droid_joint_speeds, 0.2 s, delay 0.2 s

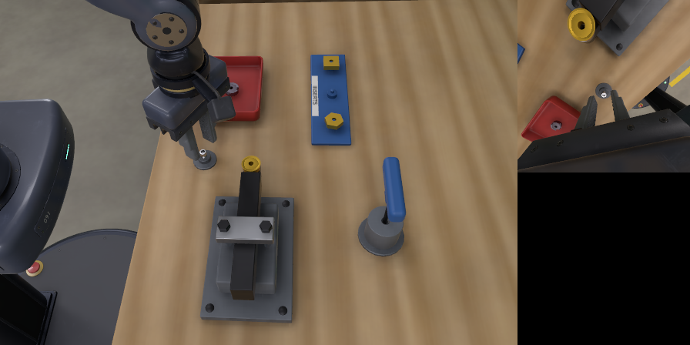R joints -9 28 110 0 42 -136, 403 52 45, 0 0 -100, -58 -81 0, 28. Torso joints 526. Base. Camera 516 -365 559, -5 57 -82, 100 0 -6

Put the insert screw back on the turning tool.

[0.04, 0.08, 0.02, 0.09, -0.11, -0.11, 0.84, 0.000, 0.000, 0.000, 0.00]
